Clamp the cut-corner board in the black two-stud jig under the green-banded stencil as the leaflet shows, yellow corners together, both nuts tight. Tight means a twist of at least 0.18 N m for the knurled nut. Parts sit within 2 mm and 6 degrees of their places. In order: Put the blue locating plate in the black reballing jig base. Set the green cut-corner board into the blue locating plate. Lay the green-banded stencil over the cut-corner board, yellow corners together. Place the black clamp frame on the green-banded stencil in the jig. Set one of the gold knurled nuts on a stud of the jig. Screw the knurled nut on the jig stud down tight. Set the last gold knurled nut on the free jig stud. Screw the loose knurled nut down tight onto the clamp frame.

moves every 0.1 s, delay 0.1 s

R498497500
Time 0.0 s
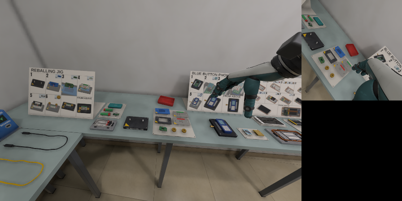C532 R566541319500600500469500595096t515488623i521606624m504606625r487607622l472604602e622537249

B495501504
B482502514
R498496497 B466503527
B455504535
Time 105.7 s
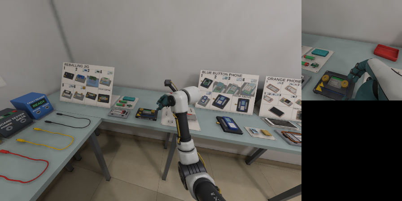C532 R516585373442581511517499599040t515519624i524574625m506574625r490540566l479539560e547612296

hold
hold
hold
hold
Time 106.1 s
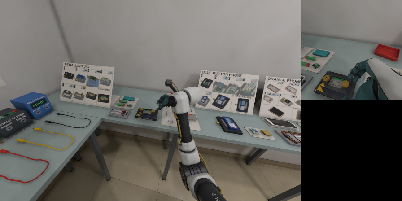C532 R516585373441580510517500599040t515519624i524574625m506574625r490540566l479539560e548612296

R500499499
hold
hold
R500498498
hold
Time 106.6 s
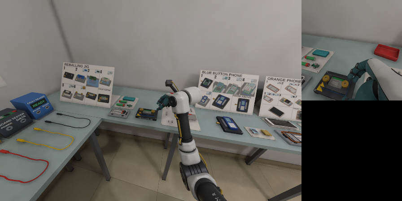C532 R516585373441580510517500599040t515519624i524574625m506574625r490540566l479539560e548612296

hold
R499498499
hold
hold
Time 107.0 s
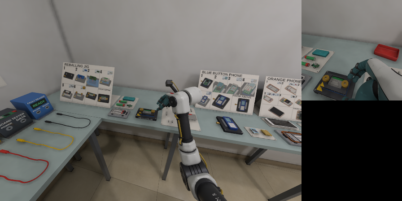C532 R516585373441580510517500599040t515519624i524574625m506574625r490540566l479539560e549612296

hold
hold
hold
hold
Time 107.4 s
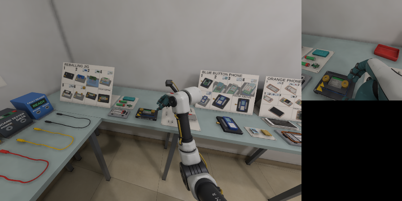C532 R516585373441580510517500599040t515519624i524574625m506574625r490540566l479539560e548612296

hold
hold
hold
hold
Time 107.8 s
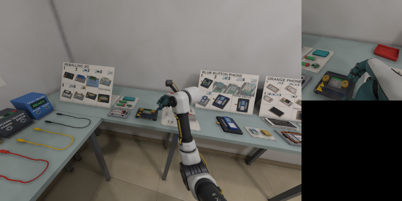C532 R516585373441580510517500599040t515519624i524574625m506574625r490540566l479539560e548612296

done
